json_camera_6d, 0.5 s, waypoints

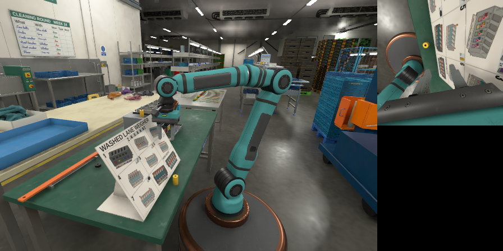R -100 51 806, -2 94 35, -99 -8 14, 46. Base. Camera 531, 2 -94 -34
{"arm": {"position": [-0.100, 0.051, 0.806], "rotation": [-0.157, 0.341, -0.927, -0.987, -0.076, 0.140], "gripper": 0.046}, "base": [0.000, 0.000, 0.000]}

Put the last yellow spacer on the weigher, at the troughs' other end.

{"arm": {"position": [-0.060, 0.190, 0.787], "rotation": [-0.297, 0.322, -0.899, -0.954, -0.124, 0.271], "gripper": 0.046}, "base": [0.000, 0.000, 0.000]}
